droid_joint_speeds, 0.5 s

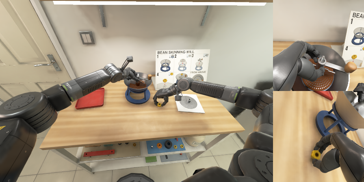R joints 70 74 -85 99 101 -42 -29, 449 -335 18, -3 2 -100, 70 71 0, 20, tips 14 29 123, 24 64 125, 6 64 125, -10 43 56, -22 42 51. L joints 87 -2 -91 60 66 -33 83, 595 -224 160, -7 -71 -71, -100 10 0, 20, tips 15 -30 123, 23 -66 125, 6 -65 124, -10 -41 64, -21 -39 58. Torso joints 313. Base. Head -20 41. Camera 85 -32 550, 69 -25 -68, -34 -94 1

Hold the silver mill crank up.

[0.00, 0.00, 0.00, 0.00, 0.00, 0.00, 0.00, 0.73, -0.008, -0.048, 0.014, 0.005, 0.033, 0.009, 0.001, 0.022, 0.007, 0.000, 0.000, 0.000, 0.000, 0.000, 0.000, 0.00, 0.00, 0.00, 0.00, 0.00, 0.00, 0.00, 0.97, 0.003, -0.033, -0.011, -0.003, 0.020, -0.005, 0.000, 0.017, -0.005, 0.000, 0.000, -0.007, 0.000, -0.001, -0.006, 0.000, 0.000, 0.000, 0.000, 0.00, 0.00]
